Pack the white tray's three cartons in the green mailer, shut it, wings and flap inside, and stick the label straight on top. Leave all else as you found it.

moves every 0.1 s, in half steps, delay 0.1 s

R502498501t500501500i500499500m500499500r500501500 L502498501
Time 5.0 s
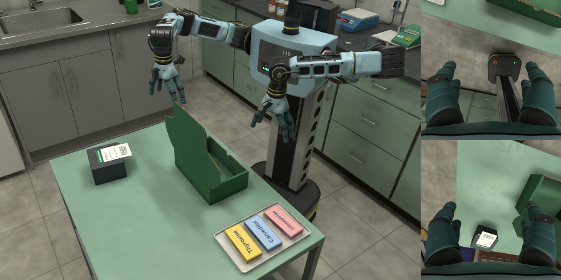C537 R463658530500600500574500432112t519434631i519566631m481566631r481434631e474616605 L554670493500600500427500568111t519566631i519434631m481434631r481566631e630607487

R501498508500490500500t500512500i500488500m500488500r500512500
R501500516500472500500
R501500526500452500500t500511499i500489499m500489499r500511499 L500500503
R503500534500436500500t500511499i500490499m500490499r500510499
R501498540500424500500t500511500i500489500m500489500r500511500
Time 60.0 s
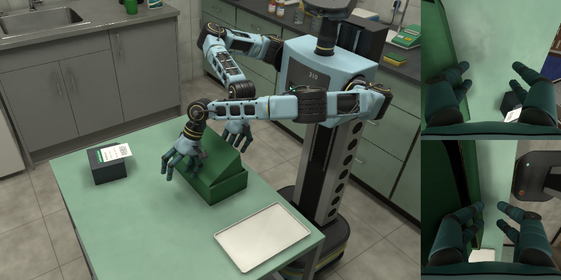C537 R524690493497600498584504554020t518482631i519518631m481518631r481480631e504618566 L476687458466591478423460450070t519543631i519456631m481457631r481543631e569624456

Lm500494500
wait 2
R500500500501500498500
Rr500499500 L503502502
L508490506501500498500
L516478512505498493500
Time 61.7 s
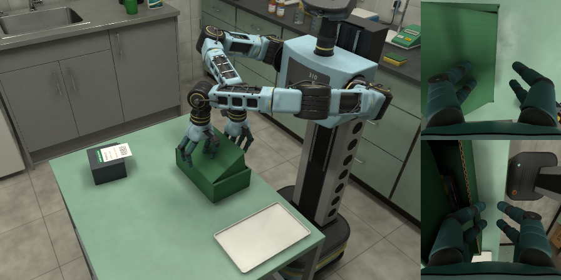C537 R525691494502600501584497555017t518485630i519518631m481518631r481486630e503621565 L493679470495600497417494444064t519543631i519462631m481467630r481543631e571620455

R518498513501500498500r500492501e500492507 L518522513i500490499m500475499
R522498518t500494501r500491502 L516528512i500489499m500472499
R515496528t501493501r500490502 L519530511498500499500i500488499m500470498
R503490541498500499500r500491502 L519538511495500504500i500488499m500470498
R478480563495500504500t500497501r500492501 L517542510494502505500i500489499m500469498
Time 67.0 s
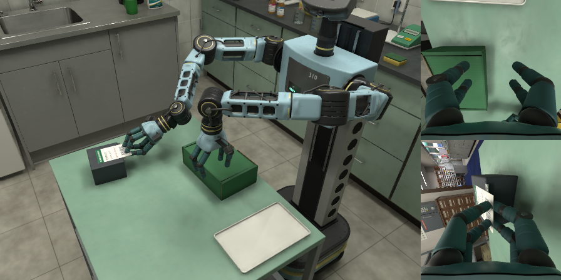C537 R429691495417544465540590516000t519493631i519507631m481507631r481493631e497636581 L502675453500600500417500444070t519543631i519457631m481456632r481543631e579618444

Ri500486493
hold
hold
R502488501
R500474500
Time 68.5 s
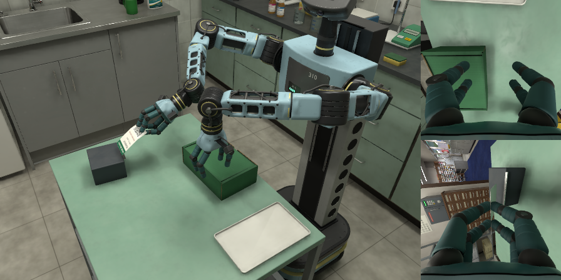C537 R447670498419543461539590518000t519494630i519506630m481506630r481494631e499624592 L503675453500600500417500444070t519543631i519457631m481456632r481543631e579618444

R643500479501490498500
R644502477501490498500
R647502476500490500500
R647502476500490500500e504486442
R647502476500490500500
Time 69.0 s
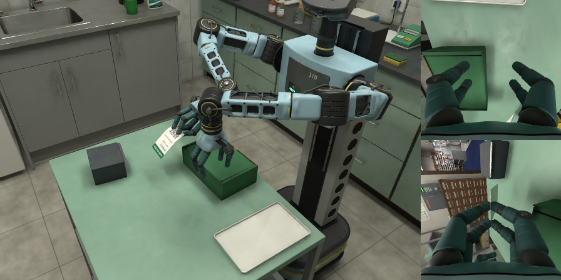C537 R478670493422543455538590521000t519494630i519506630m481506630r481494631e499622588 L503675453501600500417500444070t519543631i519457631m481456632r481543631e579618444

R644502477500490500500i500488494m500488494r500515492
R635502478500490500500
R619504481501492498500
R594502485501494498500
R566502490500496500500
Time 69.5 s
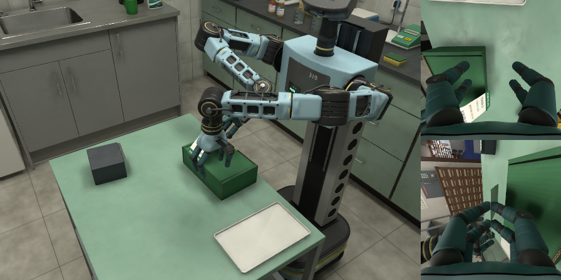C537 R507671489426544449536590524000t519494630i519506630m481506630r481494631e502620572 L503675453500600500417500444070t519543631i519457631m481456632r481543631e579618444

R538500495500496500500
hold
hold
hold
R509512504 L500500514
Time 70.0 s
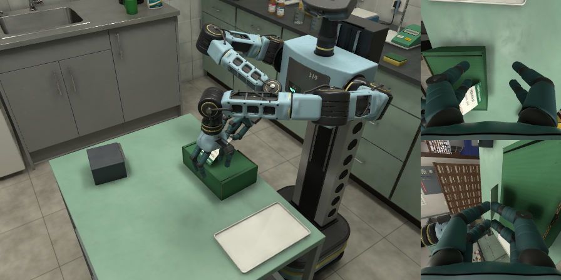C537 R514671487427544448536590525000t519494630i519506630m481506630r481494631e503620566 L503675453500600500417500444070t519543631i519457631m481456632r481543631e579618444

R516526509501500498500 L498500530499498502500
R519538511506500492500 L495502555
R516540512510500485500 L492504573498498503500
R513542509513500478500 L492506585e478494531
R510540507516500474500 L490508586499498502500e477494535
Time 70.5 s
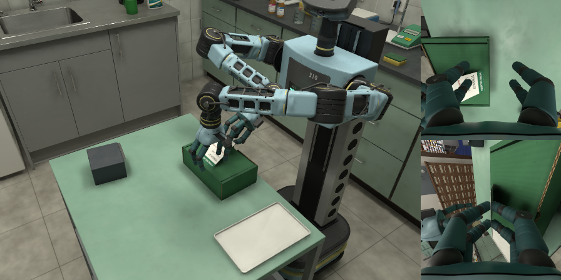C537 R517678489429550450541587529000t519494630i519506630m481506630r481494631e503623565 L501676463499600499417499444070t519543631i519457631m481456632r481543631e577618447

R508538506518500474500 L492516580500498503500e477500533
R508534506517500476500 L496530568500498503500e479508527
R507522505512500484500 L499546546
L501556523
R504502501 L500552507
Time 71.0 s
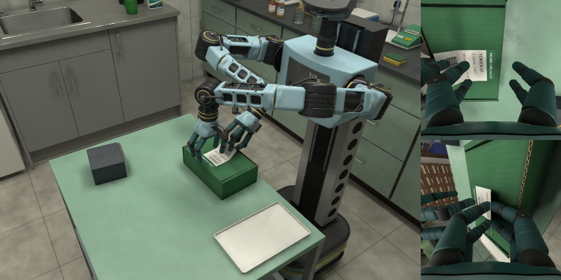C537 R518686490439566457555575538000t519494630i519506630m481506630r481494631e502626567 L499682477498600498418497443070t519543631i519457631m481456632r481543631e573618453

Rt500510495i500489495m500488495 L497544498
L492532494
L490524490
Lm500502500
L495522494m500504500
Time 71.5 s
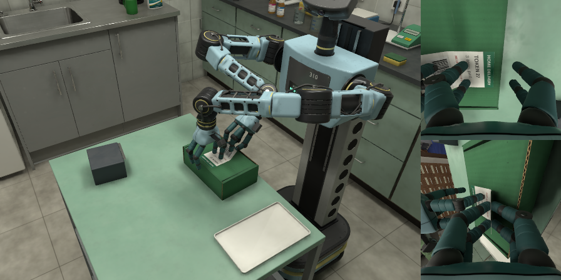C537 R518686490439567457555575538000t519494630i519506630m481506630r481494631e502626567 L498688477499600500418499443073t519543631i519453630m481453631r481543631e571622453

Li500505501m500507501
Li500507501m500508501
Li500508502m500509501
Rt500507496i500491496m500491496r500512494 Li500508502m500510501
R500496500t500502499i500497499m500497499r500504498 Li500509502m500511501
Rt500499500i500501500m500501500r500499500 Li500510502m500512501
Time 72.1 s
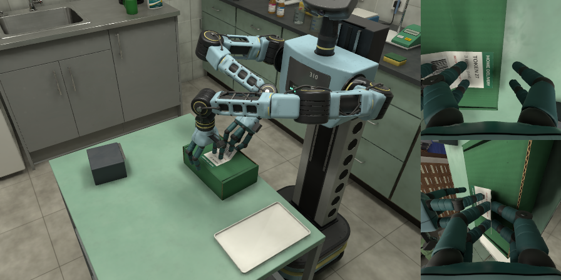C537 R518686490439567457555575538000t519494630i519506630m481506630r481494631e502626567 L498689477501600501418501443074t519543631i519453630m481452630r481543631e570624454

R500494500t500497500i500503500m500503500r500497500 Li500510502m500512501
R500494500t500495500i500505500m500505500r500495500 Li500511502m500513501
R500494500t500494500i500506500m500506500r500493500 Li500511502m500513501
Rm500505499 Li500512502m500514501
R508494503m500504499 Lm500514501
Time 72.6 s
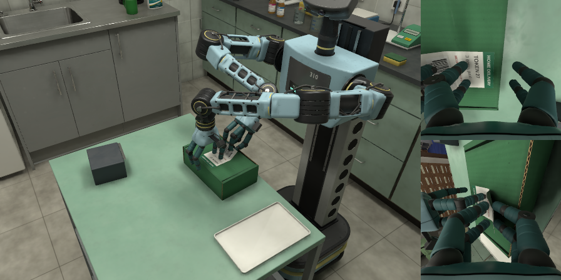C537 R518685490439566457555575538006t519489630i519511630m481512631r481490631e502626567 L498688477501600501418501443073t519543631i519454631m481454631r481543631e570624454

R513494506 Li500512502m500514501
R519492511i500501500 Li500513502m500514501
R524492515t500500501m500499499 Lm500515501
R527490517m500498498 Li500515501
R526490516m500497498
